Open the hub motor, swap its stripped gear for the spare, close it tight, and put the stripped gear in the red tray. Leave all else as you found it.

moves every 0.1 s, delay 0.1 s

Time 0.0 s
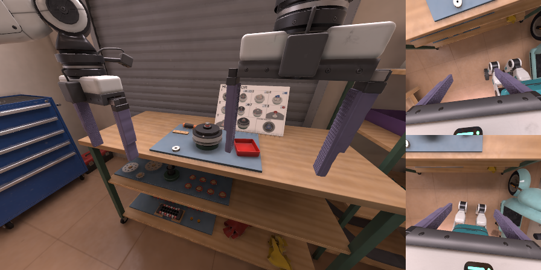C527 R527535296500600500590500456128e573482238 L442548321500600500590500457128e385498275 E526527

hold
R500498500 L500498500
R500494500e500494500 L500494500e500494500
R500488500e500487500 L500488500e500487500
R500482500e500482500 L500482500e500482500
R500477500e499480500 L500478500e501479500
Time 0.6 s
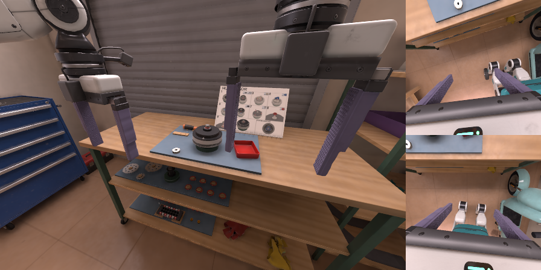C527 R527535296500600500590500456128e573483238 L442547321500600500590500457128e385499275 E526527

R500475500e498479500 L500475500e501478499
R500478500e499480500 L500477500e501479500
R500480500e500481500 L500480500e500480500
R500481500e500481500 L500481500e500480500
R500482500e500481500 L500482500e499481500
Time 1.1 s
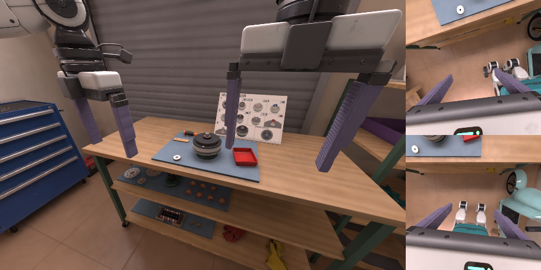C527 R527533296500600500590500456128e572482237 L442546321500600499590500457128e386497275 E526527

R500481500e500481500 L500481500e500481500
R500481500e500481500 L500481500e500481500
R500481500e500481500 L500481500e500481500
R500481500e500481500 L500481500e500481500
R500481500e500481500 L500481500e500481500
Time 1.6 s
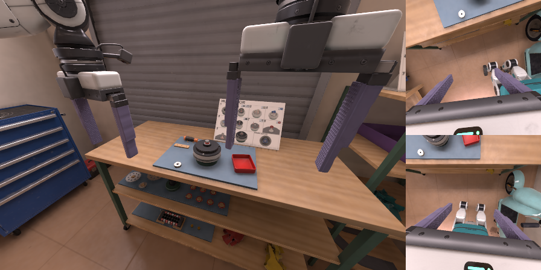C527 R527533296500600500590500456128e572483237 L442546321500600500590500457128e386498275 E526527

R500482500e500481500 L500482500e499481500
R500482500e501481500 L500482500e499481501
R500481500e500480500 L500481500e500481501
R500481500e500480500 L500481500e500480500
R500483500e501481500 L500483500e499481500
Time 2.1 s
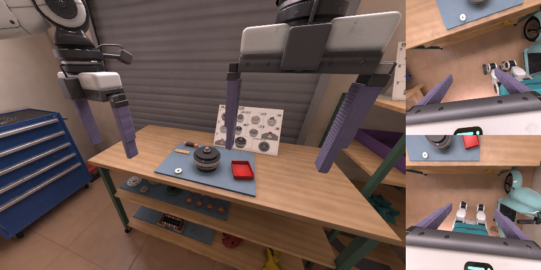C527 R527533296500600500590500456128e572483237 L442546321500600500590500457128e386499275 E526527

R500489500e502484500 L500489500e498486501
R500496500e501492500 L500496500
hold
hold
hold
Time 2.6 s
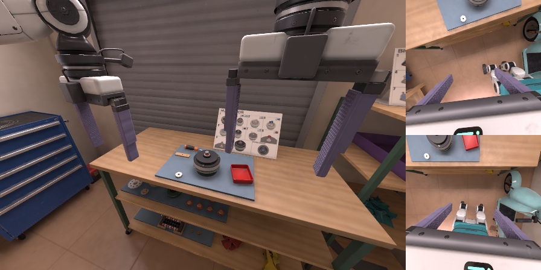C527 R527535296500600500590500456128e573482237 L442548321500600500590500457128e385498275 E526527

hold
hold
B500500506
B500500518
B500500532
B500500544
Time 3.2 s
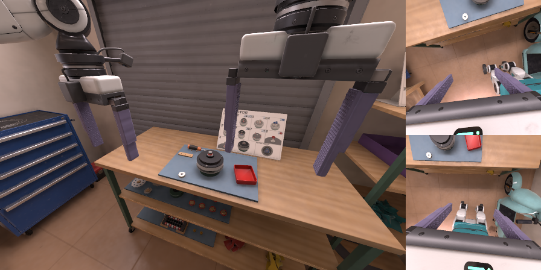C527 R527535296500600500590500456128e573482236 L442548321500600500590500457128e386498277 E526527

R499499500 L498500499 B500500554
R499499500 B500500562
R499500500 B500500569
R499500500 B500500572
B500500572
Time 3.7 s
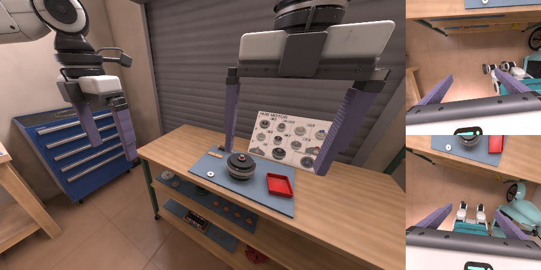C527 R527535296500600500590500456128e573482235 L442548321500600500590499457128e387499278 E526527

B500500570
B500500566
B500500559
B500500550
B500500538
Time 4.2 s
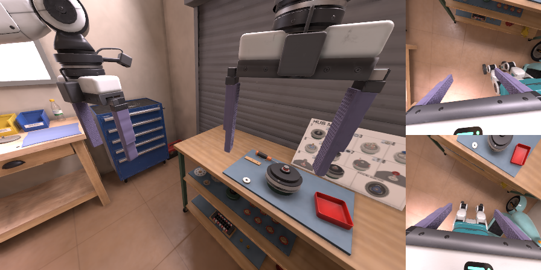C527 R527535296500600500590500456128e572482238 L442548321501600500590499457128e385499275 E526527

R501500500 L501499500 B500500525
B500500512
R502500500 L502500501 B504500502
B512500496
B523500493
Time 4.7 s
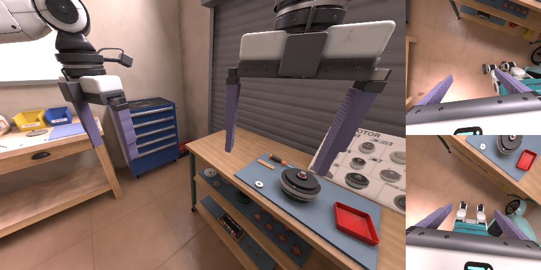C527 R527535296500600500590500456128e572482238 L442548321501600500590499457128e385499275 E526527

B535500490
B544499487
B552499485
B558499484
B562499482
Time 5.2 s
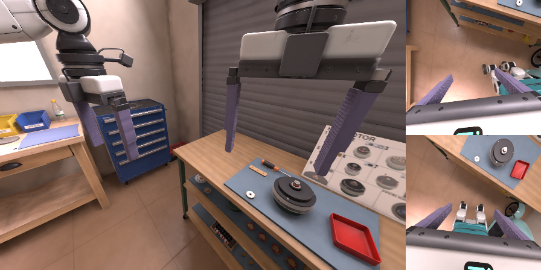C527 R527535296500600500590500456128e571482235 L442548321500600500590500457128e384498272 E526527

B563499481
L500500500 B564499481
B563499482
B559499483
B553499484
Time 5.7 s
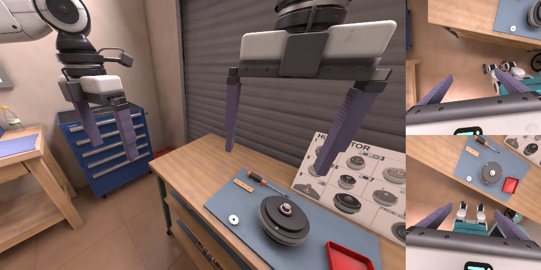C527 R527535296500600500590500456128e572482237 L442548321500600499590500457128e385498275 E526527

B546499486
B538500489
B528500492
B517500495
B507500498
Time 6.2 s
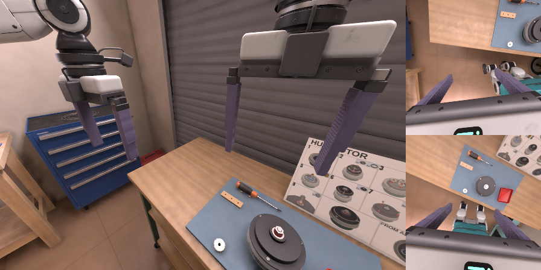C527 R527535296500600500590500456128e572482236 L442548321500600499590500457128e385498274 E526527

hold
hold
hold
hold
E498501
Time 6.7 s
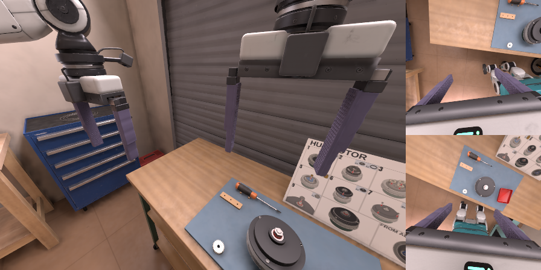C527 R527535296500600500590500456128e573482238 L442548321500600500590500457128e385498275 E526527

E481512
E452531
E421552
E400565
E397567
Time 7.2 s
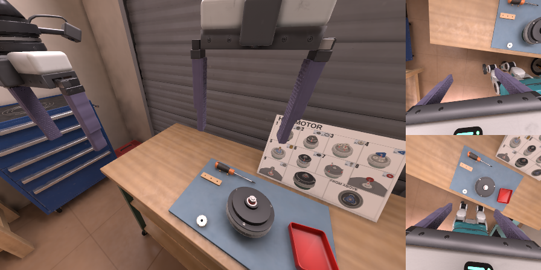C535 R511531301500600500597500478128e568478255 L422544307500600500597500478128e377495250 E513535

E414556
E445535
hold
hold
hold
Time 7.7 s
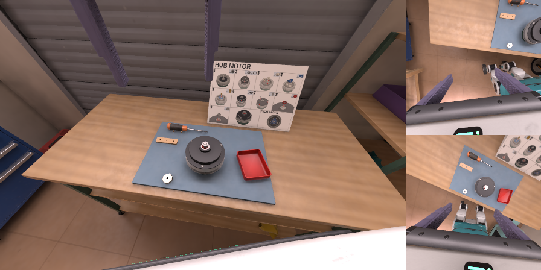C549 R484526304500600500599500514128e554473280 L399539277500600500599500514128e377490208 E492549

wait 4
L499500500
L498500499501501499500
L496500498501502499500e498504495
L493501498502503498500e498505493
L491501498503505498500e496509491
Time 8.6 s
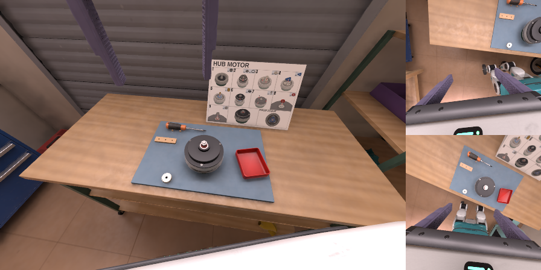C549 R483526303500600500599500514128e553473281 L398539276501600501599498513128e376491206 E492549

L490502497503506497500e494512491
L489503496503507496500e493514490
L488504496504509496500e493517489
L488506497505511496500e492520490
L489508498506512496500e492522490
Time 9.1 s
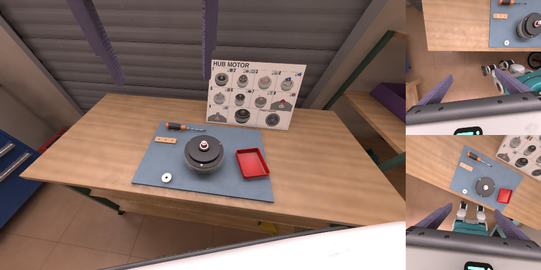C549 R483526303500600500599500514128e553473281 L391541274510599508599490497128e372501199 E492549

L490509500506514496500e492523492
L492511501506516496500e491526495
L494512503507518496500e491527498
L497513506508520496500e491529501
L500514509508522497500e491530506
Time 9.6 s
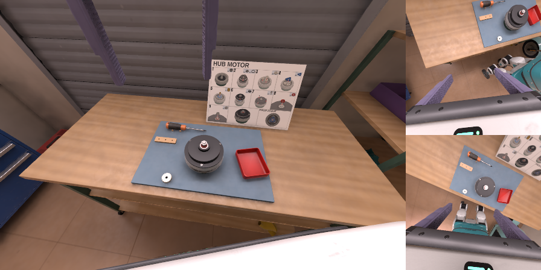C549 R483526303500600500599500514128e553473281 L387546275521597515594484469128e368513197 E492549

L503514511509524498500e492528511
L507514514509526498500e493525514
L511513516509527499500e493523520
L514512518510529501500e493521524
L516509520510530502500e496519527
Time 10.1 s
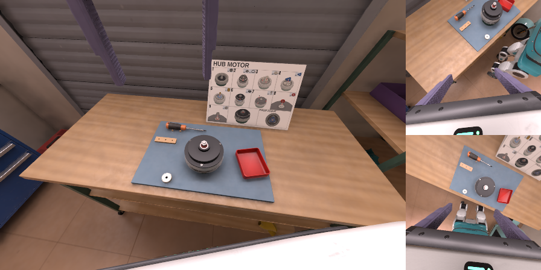C549 R483526303500600500599500514128e553473281 L390553282534592518568489427128e364528204 E492549

Re499499500 L518508521510531504500e497513530
L521506521510532505500e499508532
Re500500500 L522504521510534507500e501502533
Re499501500 L521504519509532508500e502497531
Re499501500 L520502517508531508500e503493530
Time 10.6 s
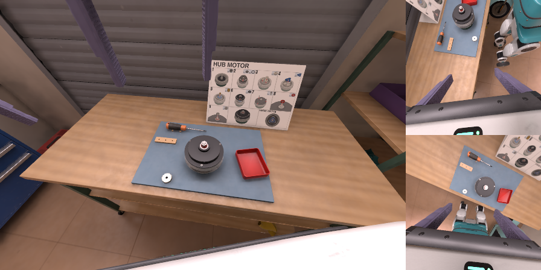C549 R483526303500600500599500514128e553473281 L400558293537592513513509401128e362534221 E492549

L519501515506531509500e505490529
L516501513505529510500e507486528
L514501511504527510500e507484524
L510500510504526511500e507484520
L507500508503524511500e508483519
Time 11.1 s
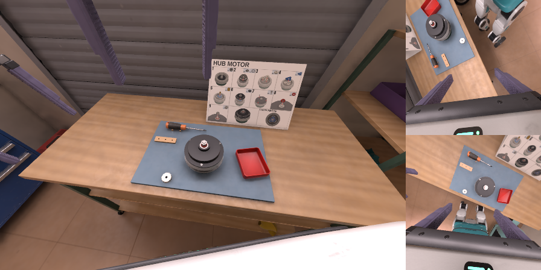C549 R483526303500600500599500514128e553473280 L410558301525597504454516412128e365527237 E492549

L505499506501521510500e508483516
L503498505501518509500e507483511
L502498505501515508500e507484509
L501498504500512507500e506488508
L499497503500509506500e505489506
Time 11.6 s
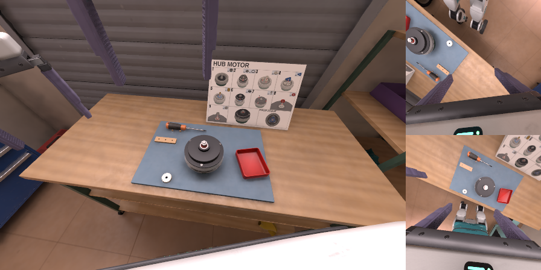C549 R483526304500600500599500514128e553473281 L412557305506600500421505439128e370517246 E492549

L499498502500507505500
L500499501500505503500
hold
hold
hold
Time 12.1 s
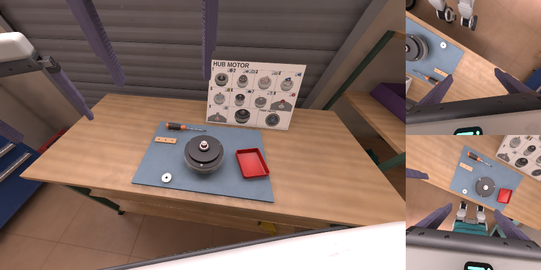C549 R483526303500600500599500514128e553473281 L412557305500600500415500447128e372515248 E492549

hold
hold
L500500499
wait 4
R499500499500501500500
R497501499499502501500
R495502498498504503500
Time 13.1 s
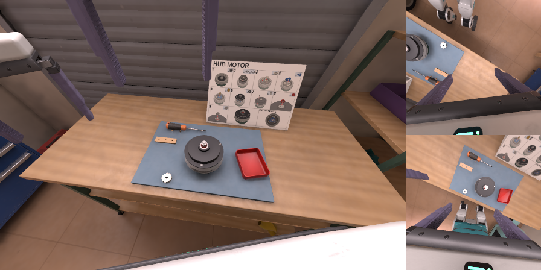C549 R483526303500600500599500514128e553473280 L412557305500600500415500447128e371515247 E492549

R494504498498506504500
R493504497497508504500
R490504496496510505500
R488505495495511506500
R487505494494513506500
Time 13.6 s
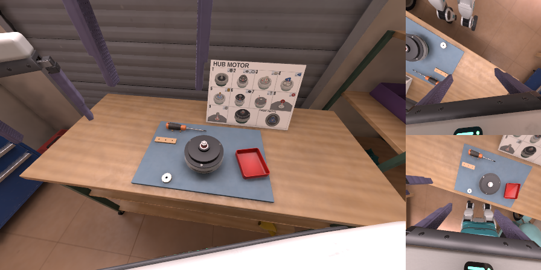C549 R479528302492600495600508500128e554474282 L412557305500600500415500447128e371515247 E492549

R485504493492515507500e505507508
R483504492491517508500e507508509 Le500497498
R482503492489519508500e507507508
R481501491488521508500e507507507
R480501490486522508500e508508508
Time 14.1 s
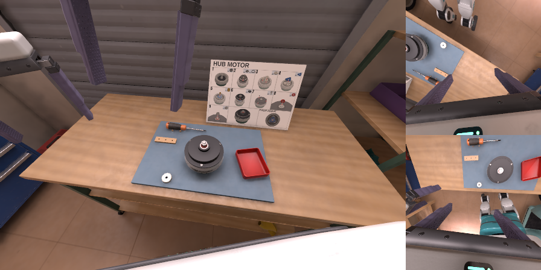C549 R470530298476596485593518468128e557477285 L412557305500600500415500447128e372514247 E492549

R479499490484523508500e509508508
R478497491481525507500e509509509
R478495492479526507500e509510509
R478493492477527506500e510510509
R479491493474528505500e511511509
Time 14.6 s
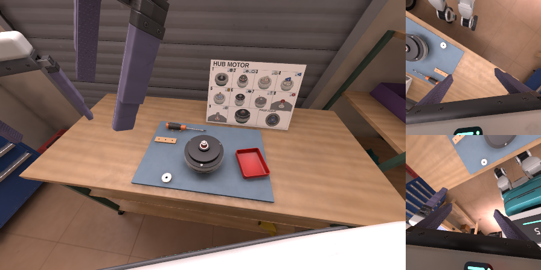C549 R458529293453584471565511425128e561481290 L412557305500600500415500447128e372514247 E492549

R479489495471529505500e512512509
R480487498469529504500e512512509
R481485501466529503500e511513509
R483484504464528502500e511513509
R485483507462528502500e512514508
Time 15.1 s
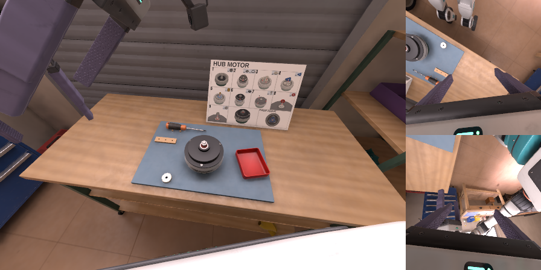C549 R447523291429560463516463408128e567488295 L412557305500600500415500447128e372514247 E492549

R486483510459528501500e512515508
R489484514457526501500e512515508
R491485519455525501500e512515507
R493488522454524500500e512515506
R496488525452523501500e512516506
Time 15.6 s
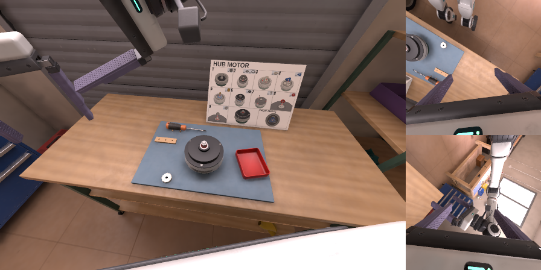C549 R440514297410530470481408466128e573495299 L412557305500600500415500447128e372514247 E492549

R497486527450523503500e512516505
R498481531448523506500e511516505
R498472535446523510500e508515505
R499464536449522513500
R501463533454520514500
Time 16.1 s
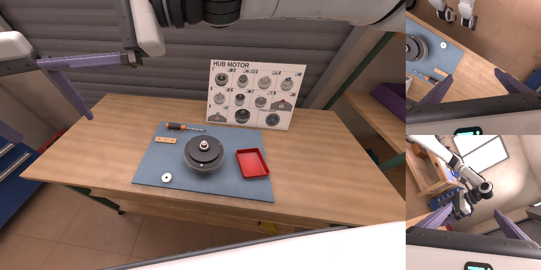C549 R438503314400503497496424565128e579504302 L412557305500600500415500447128e372514247 E492549

R505467530459518513500
R508476526461517511500
R511488523462516509500e495510505
R513504520462515506500e495512506
R515521519461514502500e496509504
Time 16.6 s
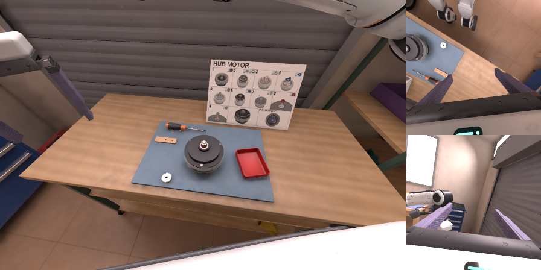C549 R441489330406494535535498594128e578508304 L412557305500600500415500447128e372514247 E492549

R516539517459514499500e496507503
R518558515457516495500
R522573513456518492500
R527581509456520490500e496503502
R532584503458522488500e498498500
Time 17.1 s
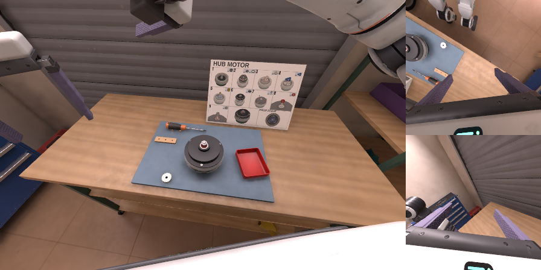C549 R451514338422535552561559553128e576512306 L412557305500600500415500447128e372514247 E492549

R537581497462523487500e497498500
R540575491465523486500e497501501
R542567488468524486500e496500501
R542558485472523485500e495500501
R541547483476522486500e497499500
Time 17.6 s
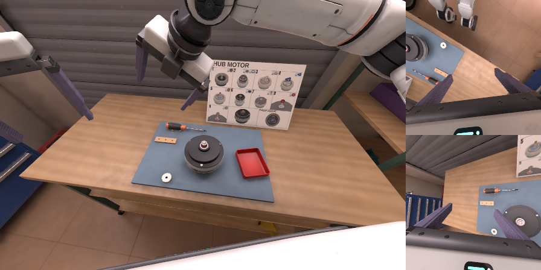C549 R472557336457583536581553475128e575513306 L412557305500600500415500447128e372514247 E492549

R539538483480520487500e498499500
R535530483483518487500e498499500
R530523484485516488500e497500501
R525517486488513490500e497501501
R521513488491511492500e499500500
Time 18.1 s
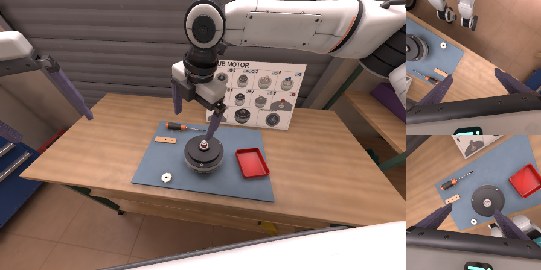C549 R492577326489599511572515432128e574513306 L412557305500600500415500447128e372514247 E492549

R516509490494508494500e499499500
R510505494496505496500
R505503497497503497500
R502501499
hold
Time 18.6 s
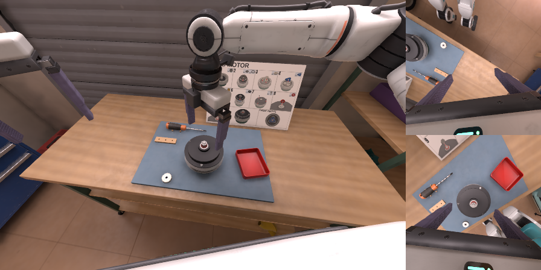C549 R500582322500600500562500421128e573513306 L412557305500600500415500447128e371514247 E492549

hold
R500501500501501501460
R499509500501509501460
R500516499500517500460
R500517499500517500500
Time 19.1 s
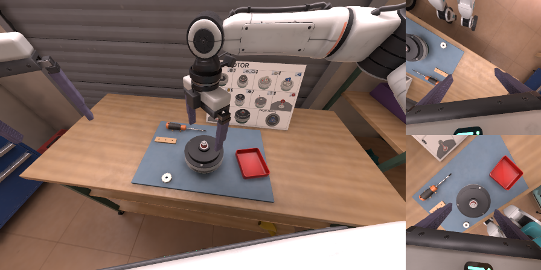C549 R500584322500600501557501418128e574514307 L412557305500600500415500447128e372514247 E492549

R500514500500514500460
R500507500500508500460
R499502500500503501460
R500500500500500500477
R500500500500500500500
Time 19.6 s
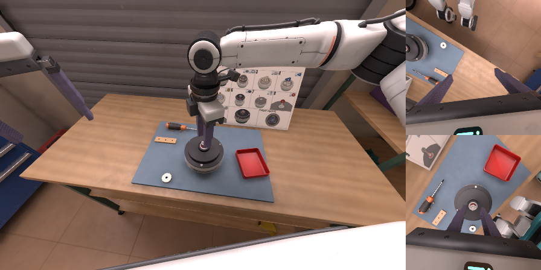C549 R500589322499600500538501408035e574516307 L412557305500600500415500447128e372514247 E492549

R500500500
hold
hold
hold
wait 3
R500508501
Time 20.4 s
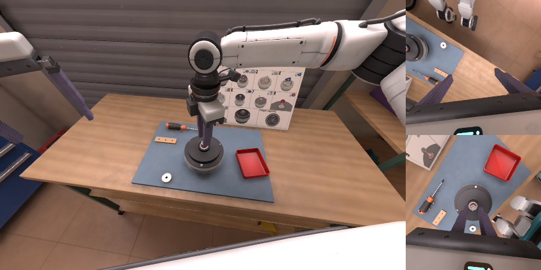C549 R500589322499600500538501408031e574516307 L412557305500600500415500447128e372514247 E492549

R500516501
R500515500
R500508500e498500500
R500504500
hold
